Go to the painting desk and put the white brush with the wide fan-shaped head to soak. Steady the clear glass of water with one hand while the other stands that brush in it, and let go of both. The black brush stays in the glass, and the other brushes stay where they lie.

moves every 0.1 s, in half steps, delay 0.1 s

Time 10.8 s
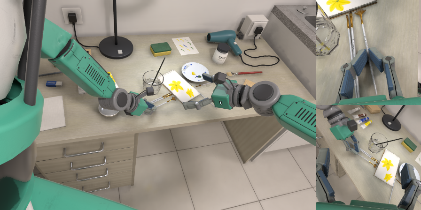C551 R545626367431550552552484584116e617573266 L515673383563566540554500416005e432568350

hold
L496484501
L496462501
L498460499
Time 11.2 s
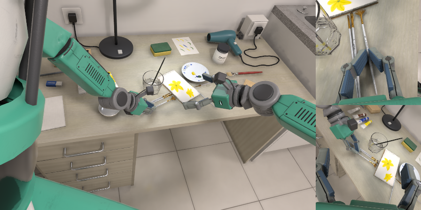C551 R545626368431550552552484584116e617574266 L515671383563567540554500416005e432567350

hold
L498494499
hold
hold
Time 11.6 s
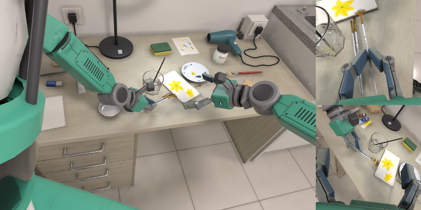C551 R545626368431550552552484584116e617573266 L515667383562567540554501416005e431563349

Le495510506
Le478522517
Le464534525
Le458542527
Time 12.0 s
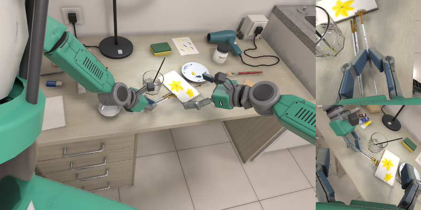C551 R545626367431550552552484584116e617573266 L515667383562567540554501416005e429564351

Le455546526
Le457548523
Le456552521
Le456560519
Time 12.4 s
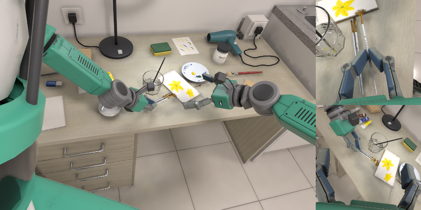C551 R545626368431550552552484584116e617573266 L515667383562567540554501416005e419572356

Le459568516
L499498498e456572513
Le461578508
Le463580503
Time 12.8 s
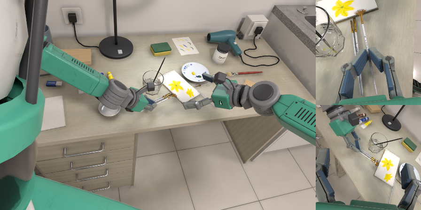C551 R545626368431550552552484584116e617573266 L515667383562567540554500416005e409585360

R497500503 L496488501501502504500e477538500
R494506508 L495476504503508510500e504486501
R491516519499500502500e498508513 L492450509507516523500e527418498
R489526533e487526539 L487428514511524536500e543368489
